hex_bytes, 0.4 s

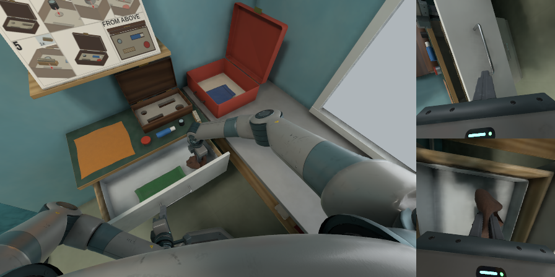R -56 879 466, -1 100 -1, 55 0 -84, 14. L -204 825 179, -25 60 76, 18 80 -57, 0. Base. Head -8 55. Camera 937, 0 82 57, 100 0 0

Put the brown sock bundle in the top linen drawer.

7FE7FD8FA7EE81881AA5C800800800800800800FFA800800800800800
